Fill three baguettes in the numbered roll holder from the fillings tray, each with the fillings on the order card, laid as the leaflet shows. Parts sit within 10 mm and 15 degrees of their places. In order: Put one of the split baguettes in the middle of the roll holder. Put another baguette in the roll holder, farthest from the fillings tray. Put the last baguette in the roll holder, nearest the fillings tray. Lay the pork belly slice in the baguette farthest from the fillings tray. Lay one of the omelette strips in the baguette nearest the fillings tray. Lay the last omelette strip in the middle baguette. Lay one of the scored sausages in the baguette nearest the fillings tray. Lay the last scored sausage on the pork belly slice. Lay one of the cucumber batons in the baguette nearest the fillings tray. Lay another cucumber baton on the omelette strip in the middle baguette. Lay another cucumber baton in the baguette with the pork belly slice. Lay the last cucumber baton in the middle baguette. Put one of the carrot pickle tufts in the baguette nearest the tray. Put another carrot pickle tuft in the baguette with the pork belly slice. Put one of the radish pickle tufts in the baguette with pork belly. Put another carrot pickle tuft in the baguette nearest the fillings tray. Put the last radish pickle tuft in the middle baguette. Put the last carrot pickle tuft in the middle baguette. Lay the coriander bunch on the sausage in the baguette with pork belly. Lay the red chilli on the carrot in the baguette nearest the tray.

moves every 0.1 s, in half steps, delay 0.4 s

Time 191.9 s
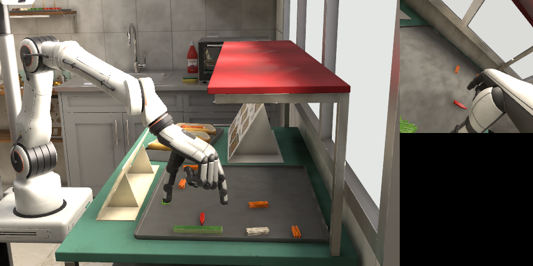C515 R493620524498600491599501487087t521493677i521639678m509562605r486557594l470555585e383534596

R499498486498500498500
hold
hold
hold
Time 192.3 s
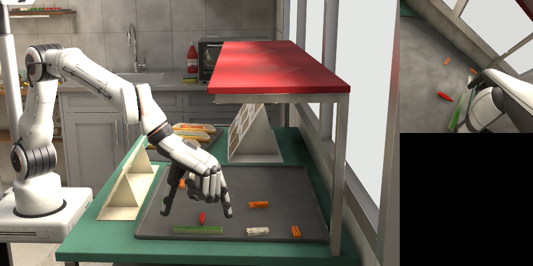C515 R494621509498600492599501488091t521490677i521643678m509562605r486557594l470555585e390539585

hold
hold
R497498505
hold
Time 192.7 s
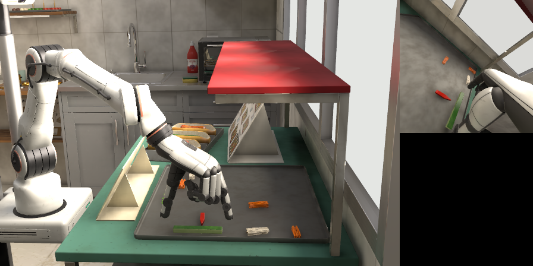C515 R494621508499600491599500488092t521490677i521643678m509562605r486557594l470555585e390539584

R499498504
hold
hold
hold
R498508500
